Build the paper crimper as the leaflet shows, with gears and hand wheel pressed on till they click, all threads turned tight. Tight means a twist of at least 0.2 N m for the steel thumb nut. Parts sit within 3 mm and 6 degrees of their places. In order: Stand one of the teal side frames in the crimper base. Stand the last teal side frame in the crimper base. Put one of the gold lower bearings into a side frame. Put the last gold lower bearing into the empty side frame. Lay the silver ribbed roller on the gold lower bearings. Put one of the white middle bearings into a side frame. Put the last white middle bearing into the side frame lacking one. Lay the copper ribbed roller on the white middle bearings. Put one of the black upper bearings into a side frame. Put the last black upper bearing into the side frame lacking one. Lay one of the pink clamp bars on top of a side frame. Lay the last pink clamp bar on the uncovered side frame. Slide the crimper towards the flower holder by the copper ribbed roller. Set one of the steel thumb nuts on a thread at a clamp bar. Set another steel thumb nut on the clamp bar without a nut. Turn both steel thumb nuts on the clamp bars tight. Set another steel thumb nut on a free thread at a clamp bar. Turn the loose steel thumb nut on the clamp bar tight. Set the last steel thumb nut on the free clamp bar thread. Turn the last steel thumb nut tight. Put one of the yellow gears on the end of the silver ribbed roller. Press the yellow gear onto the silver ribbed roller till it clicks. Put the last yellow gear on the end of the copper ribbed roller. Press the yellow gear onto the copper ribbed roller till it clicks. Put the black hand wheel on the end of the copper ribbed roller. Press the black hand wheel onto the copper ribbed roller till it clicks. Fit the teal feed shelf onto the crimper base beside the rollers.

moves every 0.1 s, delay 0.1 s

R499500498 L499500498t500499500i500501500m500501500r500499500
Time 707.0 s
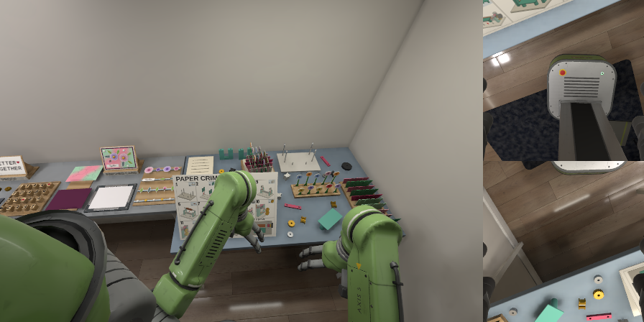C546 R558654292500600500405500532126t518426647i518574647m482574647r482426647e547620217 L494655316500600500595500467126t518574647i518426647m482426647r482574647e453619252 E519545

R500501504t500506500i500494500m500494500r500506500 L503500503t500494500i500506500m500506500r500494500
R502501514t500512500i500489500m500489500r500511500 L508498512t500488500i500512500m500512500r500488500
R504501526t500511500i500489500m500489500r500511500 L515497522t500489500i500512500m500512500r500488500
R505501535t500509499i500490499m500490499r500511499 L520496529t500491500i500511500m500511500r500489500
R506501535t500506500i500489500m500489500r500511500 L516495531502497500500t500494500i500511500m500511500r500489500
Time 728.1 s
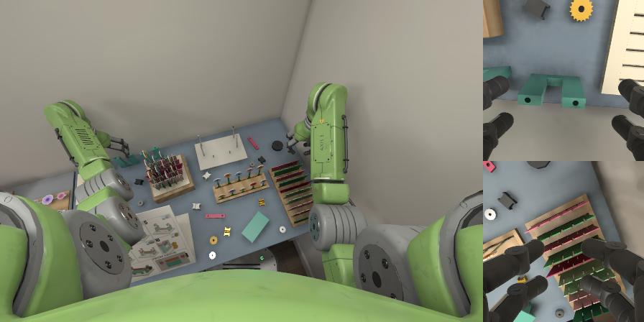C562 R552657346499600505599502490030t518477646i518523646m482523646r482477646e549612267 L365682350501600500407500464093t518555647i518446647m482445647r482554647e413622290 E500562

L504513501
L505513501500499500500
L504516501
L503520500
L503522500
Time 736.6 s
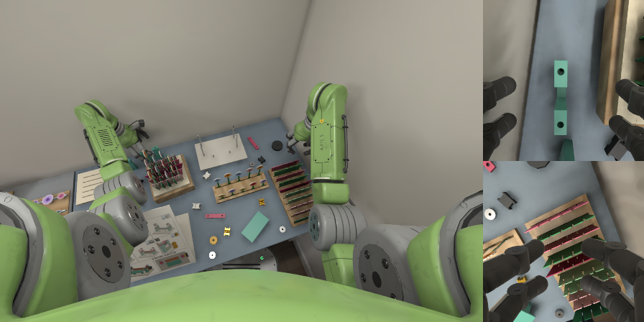C562 R551657346499600505599502490030t518477646i518523646m482523646r482477646e549612268 L394685364523597512544500410076t518547647i518455646m482453647r482547647e420626291 E500562

Lt500493500i500512500m500512500r500488500
Lt500496500i500512500m500512500r500488500
Lt500495500i500512500m500512500r500488500
Lt500492500i500512500m500512500r500488500
Lt500488500i500505500m500511500r500489500
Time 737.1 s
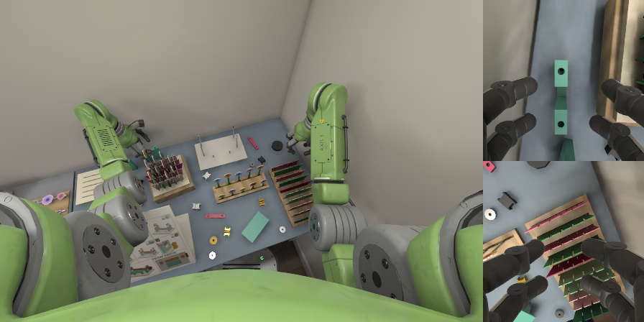C562 R551657346499600505599502490030t518477646i518523646m482523646r482477646e549612267 L394685363523597511544500410048t518537646i518473646m482471647r482529647e420626291 E500562

Lt500488500i500505500m500505500r500495500
Lt500489500m500504500r500496500
Lt500493498i500514496m500513496r500487496
Lt500499500i500501500m500502500r500498500
Lt500496499i500505499m500505499r500495499
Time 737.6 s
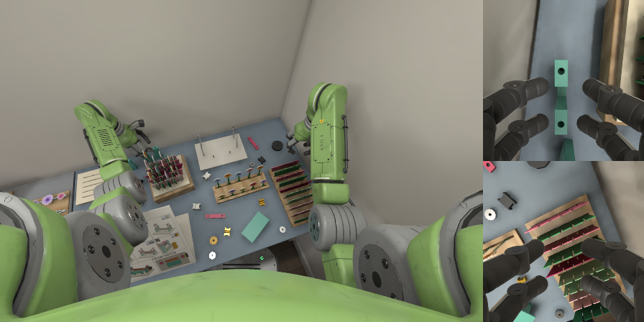C562 R551657346499600505599502490030t518477646i518523646m482523646r482477646e549612267 L394685363523597511544500410024t518523646i518483645m482482645r482518645e420626290 E500562

Lt500486496i500515494m500516494r500485494
Lt500501501i500497501m500498501r500503501
Lt500503502i500492502m500493502r500508502
Lt500507503r500512504
hold
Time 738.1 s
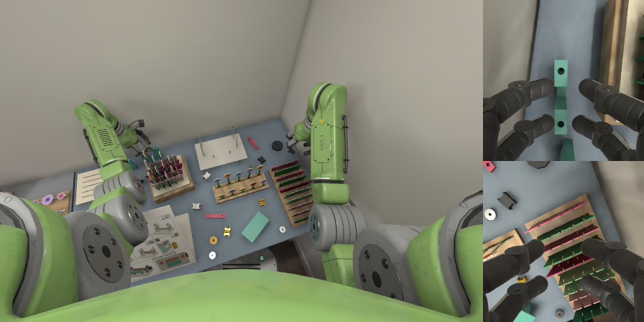C562 R551657346499600505599502490030t518477646i518523646m482523646r482477646e549612267 L394685363523597511544500410025t518521647i518480646m482481646r482520646e420626291 E500562

Li500498501
hold
hold
Lm500499500
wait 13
L500505501500499500500
L500513502500498500500
L501519501
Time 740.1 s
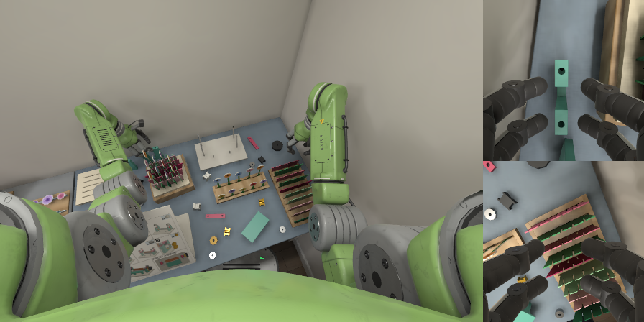C562 R551657346499600505599502490030t518477646i518523646m482523646r482477646e549612267 L393687364523597511545500410028t518522647i518478647m482478646r482522647e420626291 E500562

L501521499
L501517499501499500500
L501511499
L501506498
hold
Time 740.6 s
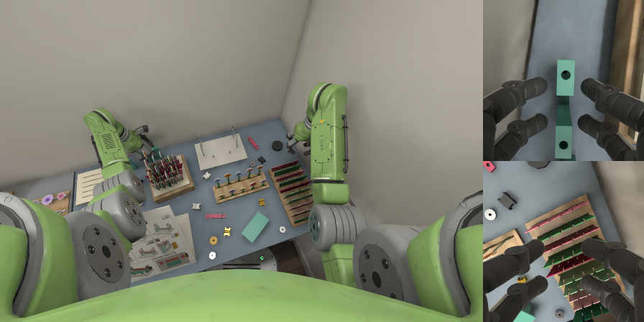C562 R552657346499600505599502490030t518477646i518523646m482523646r482477646e549612267 L394696364523597512546500411028t518522647i518478647m482478646r482522647e420626291 E500562

hold
hold
Lt500497500i500503500m500502500r500497500
Lt500494500i500505500m500504500r500495500
Li500505500m500504500
Lt500494500i500506500m500504500r500495500
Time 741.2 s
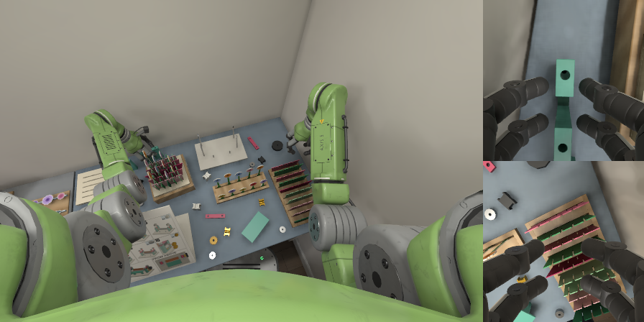C562 R551657346499600505599502490030t518477646i518523646m482523646r482477646e549612267 L394696364523597512546500411021t518518647i518481647m482480646r482519647e420626291 E500562

Lt500494500i500506500m500504500r500495500
Lt500494500i500506500m500504500r500495500
Lt500497500i500506500m500504500r500495500
Lt500500499i500501499m500504500r500495500
Lt500497499i500504499m500501500r500498500
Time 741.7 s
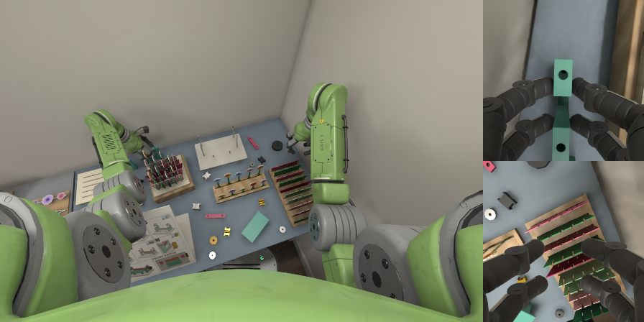C562 R551657346499600505599502490030t518477646i518523646m482523646r482477646e549612267 L394696364523597512546500411011t518513648i518486648m482485647r482513647e420626291 E500562

Lt500488495i500515493m500512495r500487494
Lt500480491i500527487m500523488r500476487
Lt500475487i500534480m500531482r500469481
Lm500530483r500470482
Lt500477488
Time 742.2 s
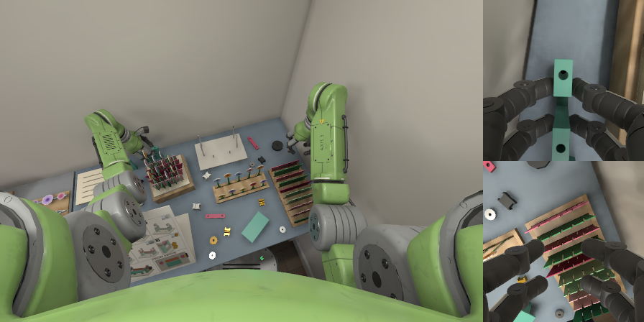C562 R552657346499600505599502490030t518477646i518523646m482523646r482477646e549612267 L394696364523597512546500411007t518511647i518487647m482487646r482511646e420626291 E500562

Lr500471483
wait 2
L500489499
L501478499500501500500
L501466498501505501500
L503457496502510502500
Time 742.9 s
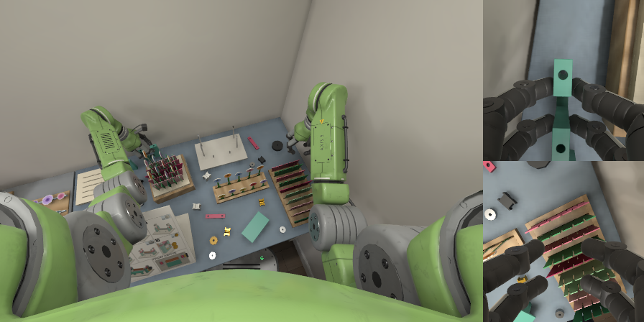C562 R552657346499600505599502490030t518477646i518523646m482523646r482477646e549612267 L394691364523597512545500411007t518511647i518487647m482487646r482511646e420626291 E500562

L507448491504522505500
L511442488505535507500
L514445488506544508500
L517452491506548509500
L519461495505549509500
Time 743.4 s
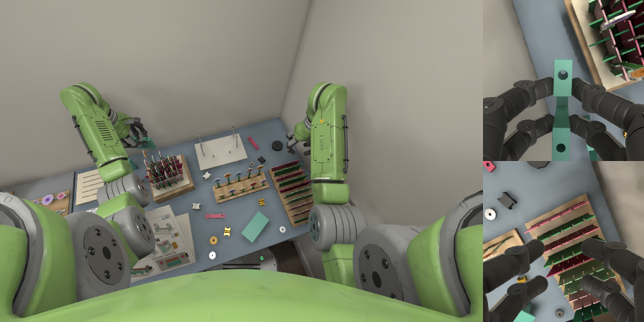C562 R551657346499600505599502490030t518477646i518523646m482523646r482477646e549612267 L399662359517598510482513402007t518511647i518487647m482487646r482511646e424625289 E500562

L519467499504549508500
L520472502503549508500
L522476505504549508500
L524480507504550507500
L525483508503550506500
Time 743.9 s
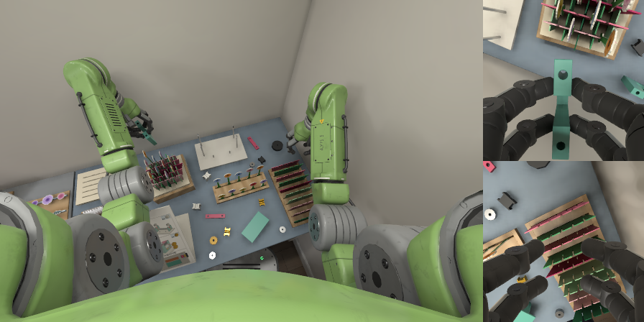C562 R551657346499600505599502490030t518477646i518523646m482523646r482477646e549612267 L408649360509599506416511447007t518511647i518487647m482487646r482511646e429616290 E500562

L527486510503549506500
L528489512503549506500
L530493513503549506500
L531495513504549506500
L533497513504548506500
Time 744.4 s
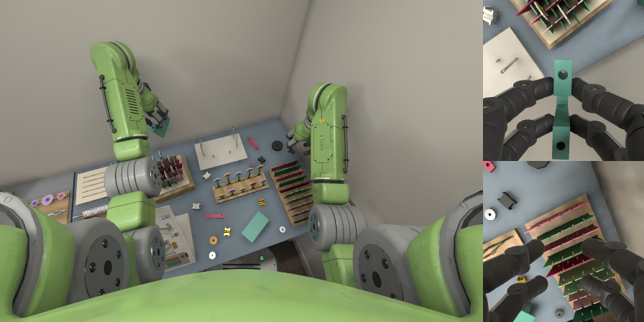C562 R551657346499600505599502490030t518477646i518523646m482523646r482477646e549612267 L424644368502600506409500542007t518511647i518487647m482487646r482511646e438608293 E500562

L536499513503548506500
L538502514503549506500
L540505514503549507500
L542507513503548507500
L544509512503548507500
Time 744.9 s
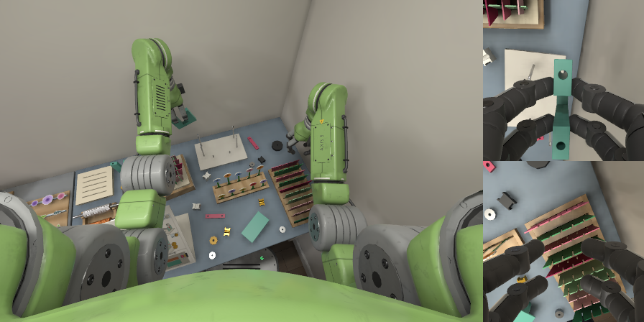C562 R551657346499600505599502490030t518477646i518523646m482523646r482477646e549612267 L442646375498599510469490594007t518511647i518487647m482487646r482511646e445607295 E500562

L546511511504549508500
L549514510504549508500
L552517508503548509500
L553519507503547510500
L551520505502544510500
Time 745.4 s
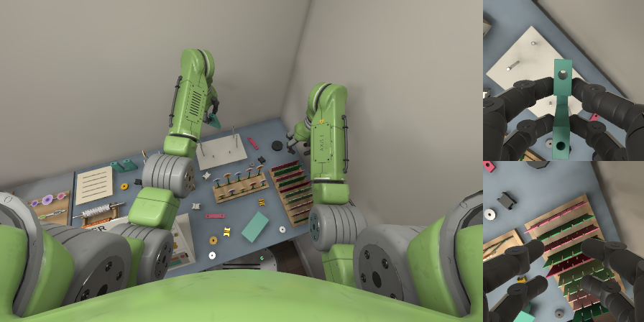C562 R551657346499600505599502490030t518477646i518523646m482523646r482477646e548612267 L470655382494598519562489577007t518511647i518487647m482487645r482511646e459609296 E500562

L547520502502540509500
L540517500502533508500
L530515498502526507500
L517511498501517504500
L507508498500510502500
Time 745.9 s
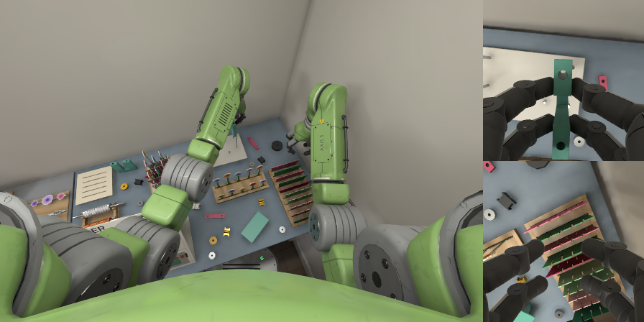C562 R551657346499600505599502490030t518477646i518523646m482523646r482477646e548612267 L489664383492597524595500532007t518511647i518487647m482487645r482511646e467610295 E500562

L501503499
hold
L499499498
hold
L500499499
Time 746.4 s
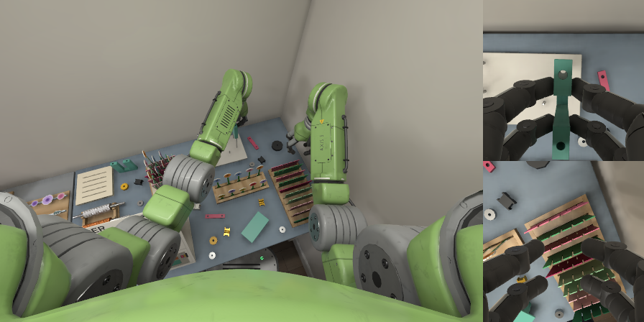C562 R551657346499600505599502490030t518477646i518523646m482523646r482477646e548612267 L489665383492597525596500529007t518511647i518487647m482487645r482511646e467611295 E500562

L501501504
L502502507500499500500
L501501505
hold
hold
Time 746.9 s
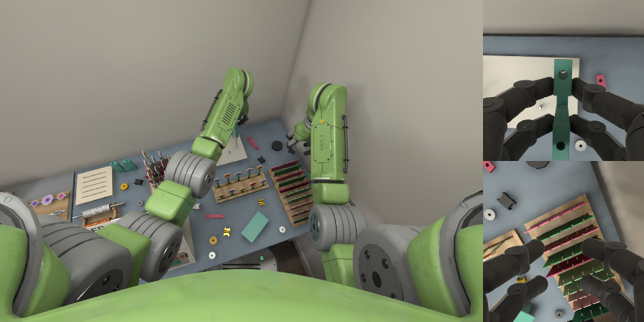C562 R551657346499600505599502490030t518477646i518523646m482523646r482477646e548612267 L490666385492597524595501530007t518511647i518487647m482487645r482511646e468610297 E500562

hold
hold
hold
L499500499
L498500499
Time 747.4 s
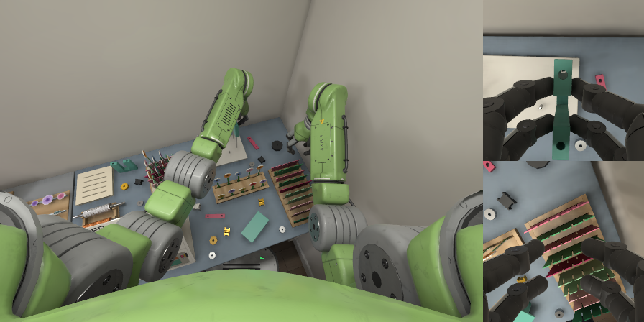C562 R551657346499600505599502490030t518477646i518523646m482523646r482477646e548612267 L490666385492597524595500530007t518511647i518487647m482487645r482511646e468610297 E500562

hold
hold
L500498499500500501500
hold
L500500499
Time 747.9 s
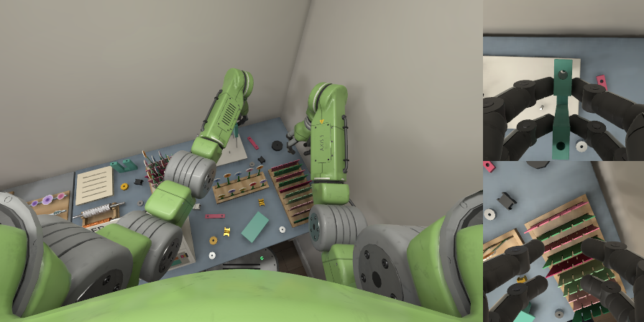C562 R551657346499600505599502490030t518477646i518523646m482523646r482477646e548612267 L490666385491597524595501530007t518511647i518487647m482487645r482511646e468610297 E500562

L500502499
L500504499
L500505499
L500504498
L500501498500500500500
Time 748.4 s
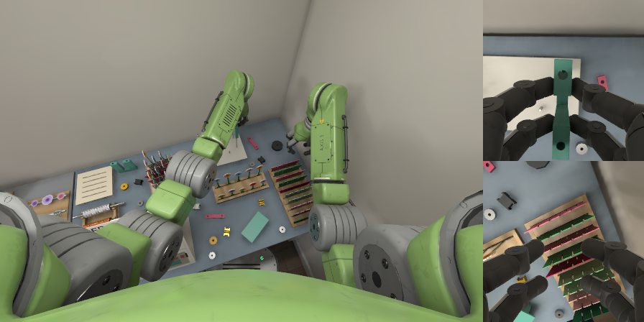C562 R551657346499600505599502490030t518477646i518523646m482523646r482477646e548612267 L490669385491597524595501530007t518511647i518487647m482487645r482511646e468610297 E500562

hold
L499498499
hold
hold
L499501499
L499502499
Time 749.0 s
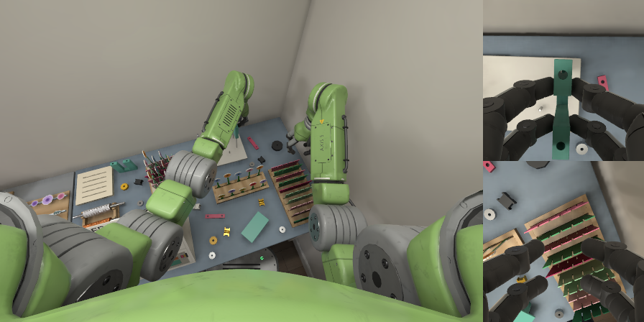C562 R551657346499600505599502490030t518477646i518523646m482523646r482477646e548612267 L490669385491597524595501530007t518511647i518487647m482487645r482511646e468610298 E500562

L499503499500500499500
L500502499
L499502498
L499503498
hold
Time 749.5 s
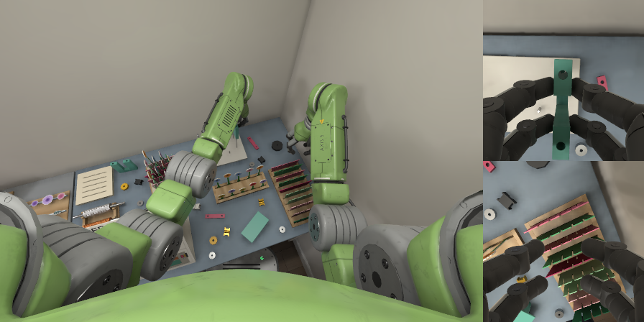C562 R551657346499600505599502490030t518477646i518523646m482523646r482477646e548612267 L490670386492597524595501530007t518511647i518487647m482487645r482511646e468611298 E500562

hold
hold
hold
hold
hold
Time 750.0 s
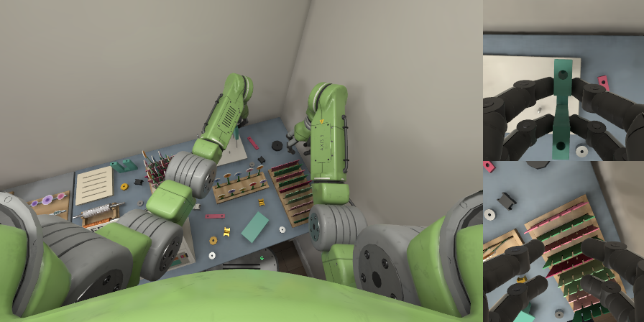C562 R551657346499600505599502490030t518477646i518523646m482523646r482477646e548612267 L490671385492597524595501530007t518511647i518487647m482487645r482511646e468611297 E500562

L499506499
L499514499501500501500
L500520498
L500521498
L500522499
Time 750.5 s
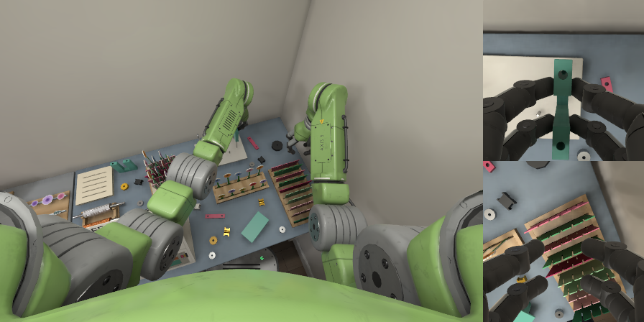C562 R551657346499600505599502490030t518477646i518523646m482523646r482477646e548612267 L490677385491597525595501530007t518511647i518487647m482487645r482511646e468613297 E500562

L499522499
L499522498t500477487m500529484r500472484
L499520499
L500515499
L499510499
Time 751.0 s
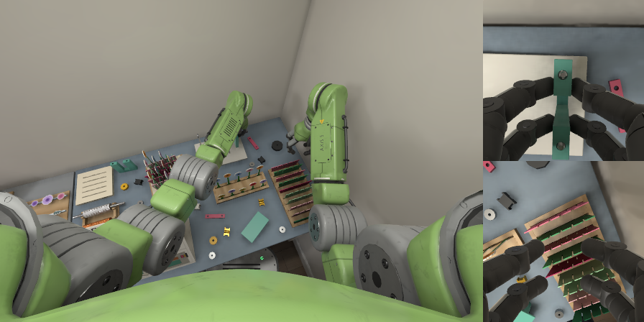C562 R551657346499600505599502490030t518477646i518523646m482523646r482477646e548612267 L490689385491597524595502530007t518511646i518487647m482487645r482511646e469616298 E500562

hold
L499500498
hold
hold
L500499499t500482491i500526487m500523489r500478489
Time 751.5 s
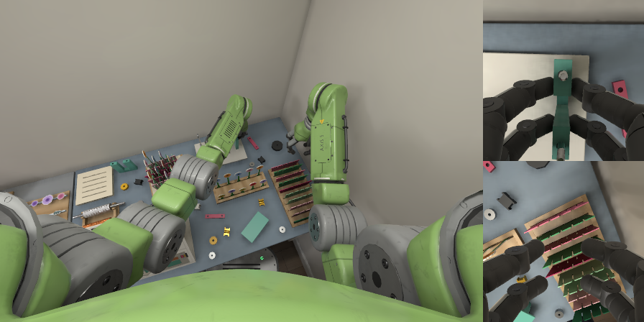C562 R551657346499600505599502490030t518477646i518523646m482523646r482477646e548612267 L490692385491596525595501530008t518511647i518487647m482487646r482511646e469616298 E500562

Lt500494497i500510496m500508497r500492497
Lt500501500i500499500m500499500r500501500
Lt500501500i500499500m500499500r500501500
Lt500501500i500498500m500499500r500501500
Lt500502500i500498500m500499500r500502500
Lt500506500i500495500m500495500r500505500
Lt500509499i500494499m500491500r500509500
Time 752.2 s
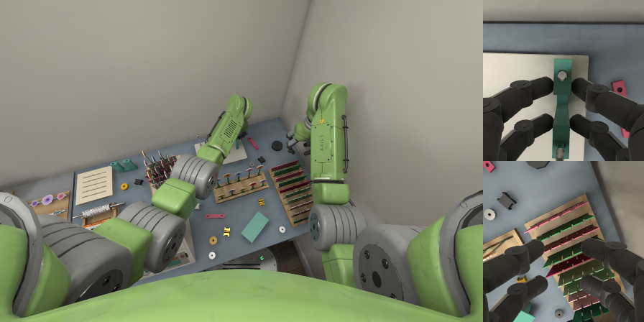C562 R551657346499600505599502490030t518477646i518523646m482523646r482477646e548612267 L490692385491596525595501530016t518515647i518483647m482483646r482514646e469616299 E500562

Lm500493500r500507500
Lt500504500m500497501
Lm500501500r500502500
Lm500501500
L499498499m500501500
L499489499
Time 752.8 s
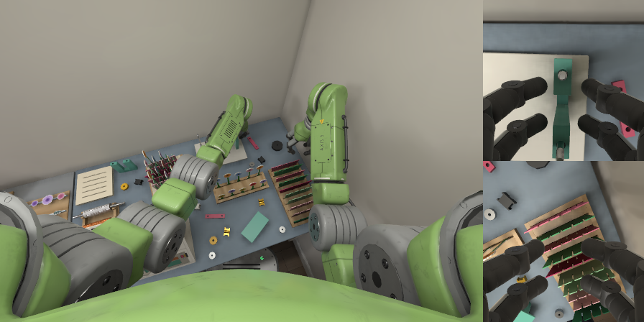C562 R551657346499600505599502490030t518477646i518523646m482523646r482477646e548612267 L490692385491596525595501530028t518522647i518478646m482478646r482522646e469616299 E500562

L499479499
L497467498500499499500
L493460496499498499500
L481454492499495500500
L467452487498491500500
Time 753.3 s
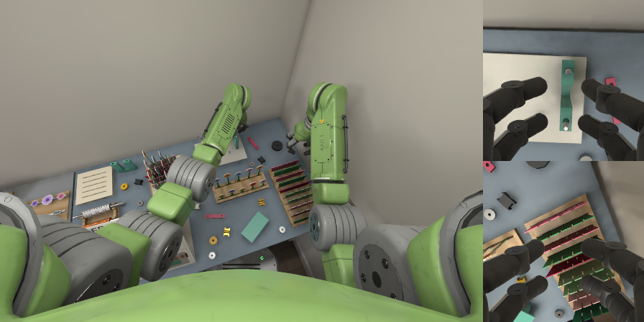C562 R551657346499600505599502490030t518477646i518523646m482523646r482477646e548612267 L486674384491597524594501533028t518522647i518478646m482478647r482522646e466614295 E500562

L454457481497488500500
L446465476496486500500
L443472471496485500500
L442476469496484500500
L442479467496482501500
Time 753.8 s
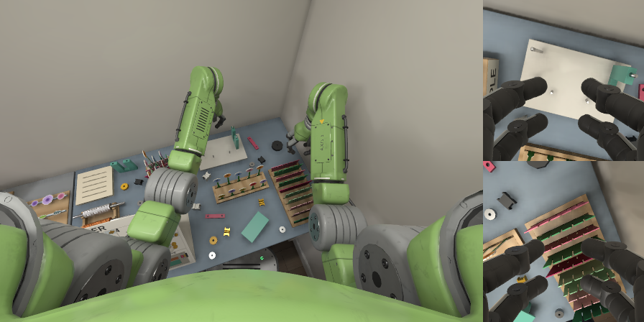C562 R551657346499600505599502490030t518477646i518523646m482523646r482477646e549612267 L460657371487598517583501555028t518522647i518478646m482478647r482522646e456612286 E500562

L442481467496481501500
L442482466497481500500
L442483466497480500500
L441485466498478500500
L439487467498477499500
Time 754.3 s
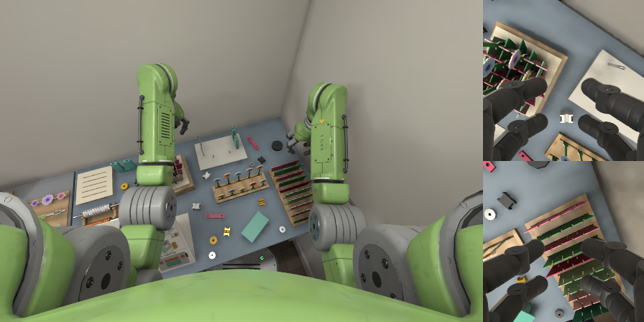C562 R551657346499600505599502490030t518477646i518523646m482523646r482477646e548612268 L433648355484598509562503578028t518522647i518478646m482478647r482522646e448610277 E500562

L437490470499476498500
L436495475499475497500
L434503482500474496500
L433511488500473495500
L436522497500475494500
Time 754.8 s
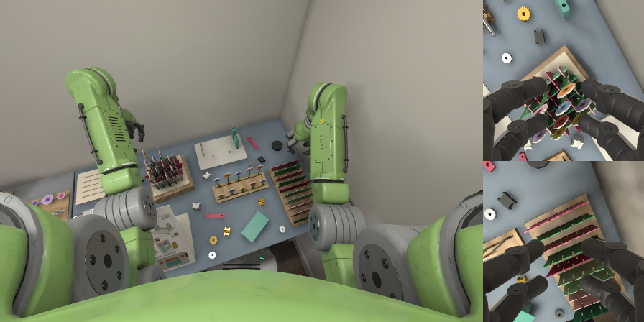C562 R551657346499600506599502490030t518477646i518523646m482523646r482477646e548612268 L396647343490599501518500598028t518522647i518478646m482478647r482522646e434609275 E500562

L439531504501477495500
L446539510501480496500
L454545514501483496500
L464548514501487497500
L474548512501490499500
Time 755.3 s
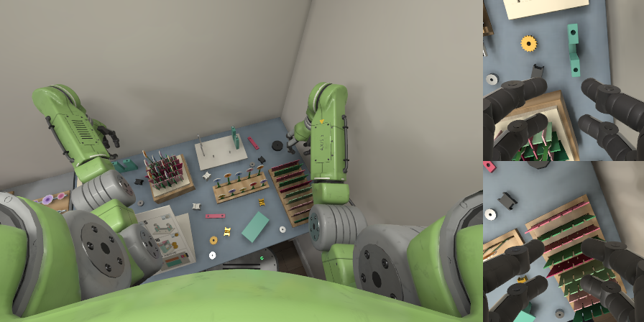C562 R552657346499600506599502490030t518477646i518523646m482523646r482477646e549612267 L371668348500600499484501599028t518522647i518478646m482478647r482522646e417613287 E500562

L485543508501493500500
L493536504501496500500
L498526501
L501517500
L501508499
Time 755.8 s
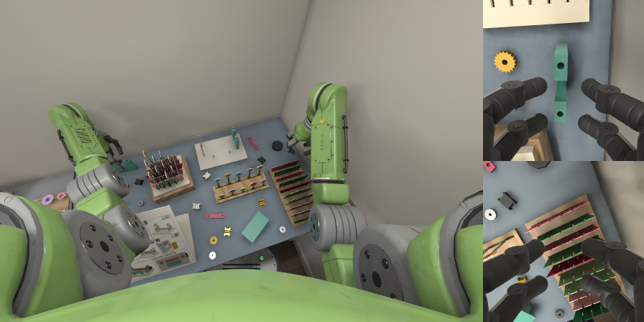C562 R552657346499600505599502490030t518477646i518523646m482523646r482477646e549612267 L366686350501600499477501597028t518522647i518478646m482478647r482522646e413616290 E500562

L501502499501500501500
L501500499
hold
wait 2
L502498499
hold
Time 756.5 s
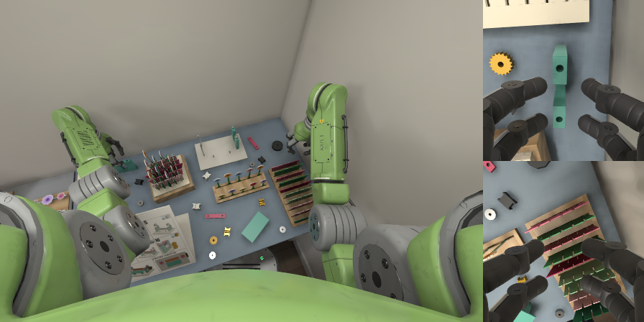C562 R552657346499600505599502490030t518477646i518523646m482523646r482477646e549612267 L366687350500600500477500597028t518522647i518478646m482478647r482522646e414616290 E500562

hold
hold
L501504498
L502510496500499500500
L502515496
L501516498
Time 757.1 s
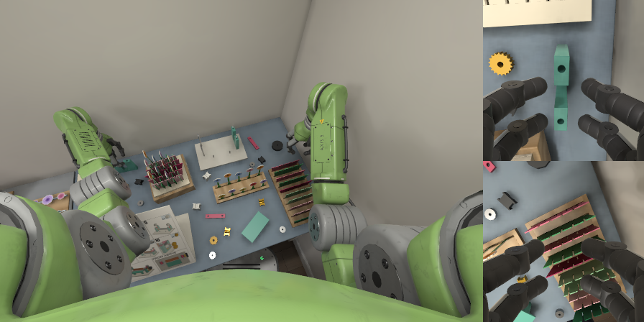C562 R552657346499600505599502490030t518477646i518523646m482523646r482477646e549612267 L366689349500600500476500597028t518522647i518478646m482478647r482522646e414618289 E500562

L500513499
L501510499
hold
hold
hold
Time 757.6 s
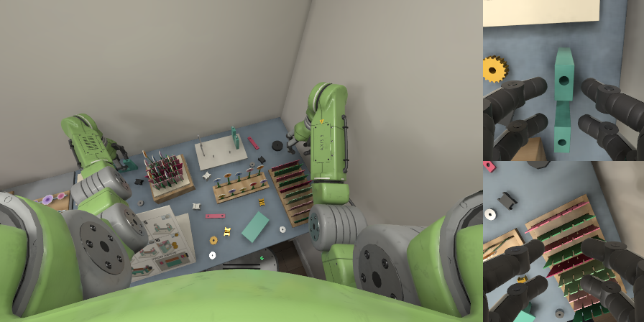C562 R552657346499600505599502490030t518477646i518523646m482523646r482477646e549612267 L366695349500600500476500597028t518522647i518478646m482478647r482522646e413618290 E500562

hold
Lt500495500i500504500m500505500r500496500
hold
Lt500495500i500504500m500505500r500496500
Lt500495500i500504500m500505500r500496500
Lt500495500i500504500m500505500r500496500
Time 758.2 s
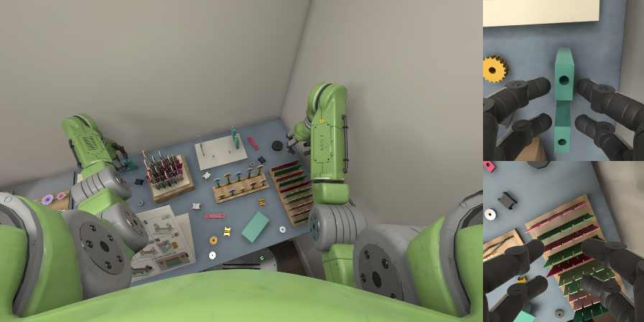C562 R552657346499600505599502490030t518477646i518523646m482523646r482477646e549612267 L366695349500600500476500597019t518517647i518482646m482483647r482518646e414618290 E500562

Lt500495500i500504500m500505500r500496500
Lt500495500i500504500m500505500r500496500
Lt500500499i500504500m500500499r500496500
Lt500498499i500501500m500502499r500499500
Lt500490496i500513495m500514494r500487495
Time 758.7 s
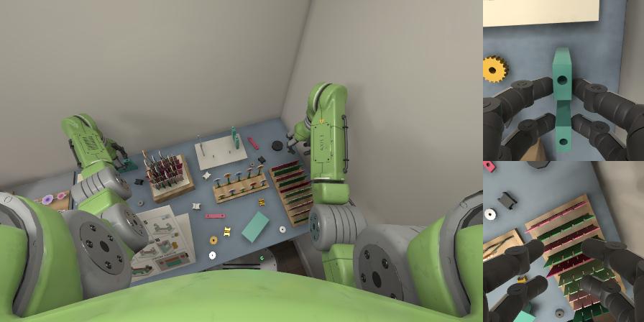C562 R552657346499600505599502490030t518477646i518523646m482523646r482477646e549612267 L366695349500600500476500597011t518513647i518485647m482487647r482514647e413618290 E500562

Lt500481492i500524488m500526488r500477488
Lt500477488i500531482m500533482r500469482
Lm500531482
hold
hold
L501489499
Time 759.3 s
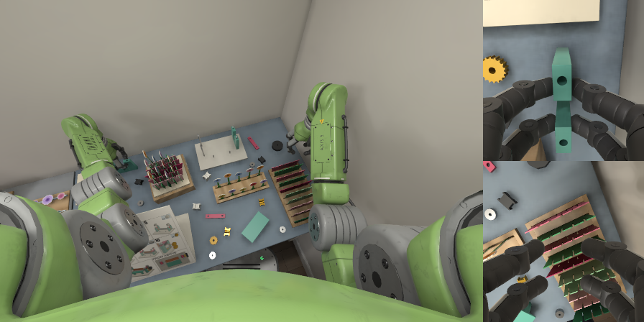C562 R552657346499600505599502490030t518477646i518523646m482523646r482477646e549612267 L366695349500600500476500597008t519511646i518487646m482489646r482512646e414618290 E500562

L501479499
L503469499500499501500
L508462500501497501500
L518454502502493502500
L529450504502489503500
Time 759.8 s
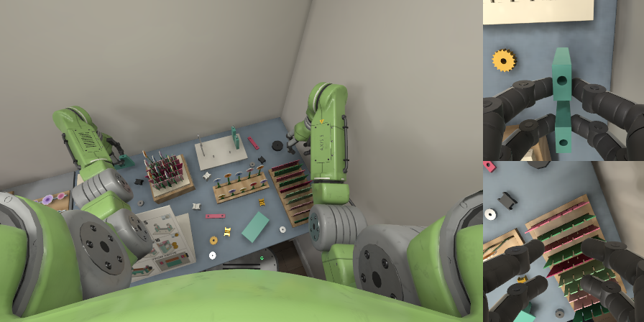C562 R552657346499600505599502490030t518477646i518523646m482523646r482477646e549612267 L368682350499600501473498596008t519511646i518487646m482489646r482512646e418618287 E500562

L539450507503486504500
L546453511505483504500
L551459513506479504500
L554466516506475504500
L557475519507471503500
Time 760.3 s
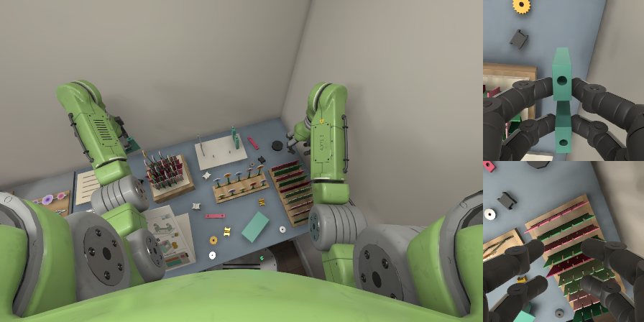C562 R551657346499600505599502490030t518477646i518523646m482523646r482477646e549612267 L387660354490599508449489585008t519511646i518487646m482489646r482512646e428618284 E500562

L559484521507467501500
L560494522506464497500
L560503522505463494500
L560511520503463492500
L558515517501464490500
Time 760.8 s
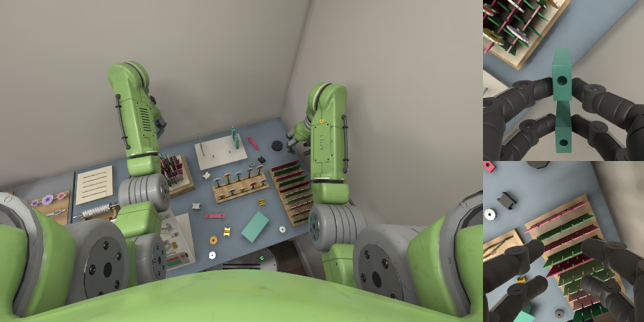C562 R551657346499600505599502490030t518477646i518523646m482523646r482477646e549612267 L421654367485598510407483533008t519511646i518487646m482489646r482512646e442620290 E500562

L553515513499468490500
L548513509497473490500
L540510505497478492500
L532507503498483494500
L521507501499489496500
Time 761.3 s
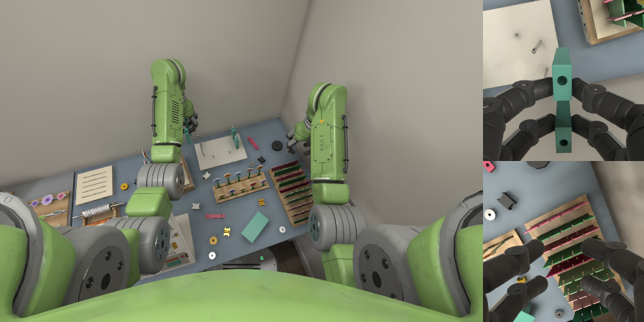C562 R551657346499600505599502490030t518477646i518523646m482523646r482477646e548612267 L446662373497600502401497483008t519511646i518487646m482489646r482512646e449620297 E500562

L511506500500494498500
L504503499500497499500
hold
hold
hold
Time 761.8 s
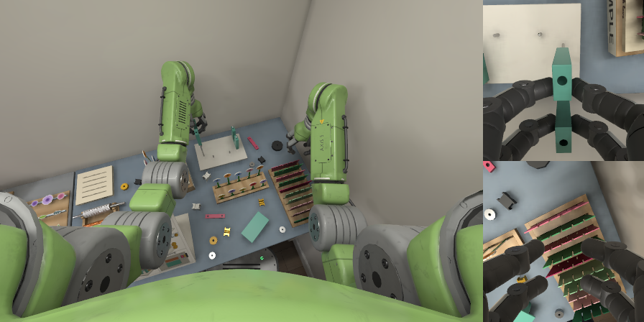C562 R551657346499600505599502490030t518477646i518523646m482523646r482477646e549612267 L451664373499600501403500475008t519511646i518487646m482489646r482512646e450621298 E500562

hold
hold
L499499498
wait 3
L500504499
L500508500500500499500
